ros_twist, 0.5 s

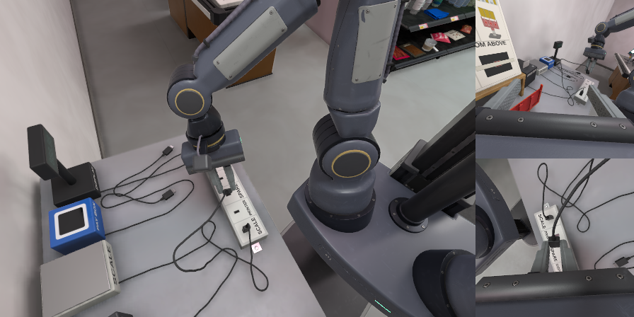R 265 -332 170, -2 36 -93, 80 -56 -23, 17. L 431 100 283, 13 -98 -16, -97 -15 17, 110. Base. Camera 451 -147 649, -44 -37 -82, -70 71 5

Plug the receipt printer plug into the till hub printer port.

right_twist: {linear: {x: -0.057, y: -0.028, z: -0.130}, angular: {x: 0.42, y: -0.49, z: 0.21}}
right_gripper: {position: 0.000}
left_twist: {linear: {x: 0.000, y: 0.000, z: 0.000}, angular: {x: 0.00, y: 0.00, z: 0.00}}
left_gripper: {position: 0.110}
cmd_vel: {linear: {x: 0.000, y: 0.000}, angular: {z: 0.000}}
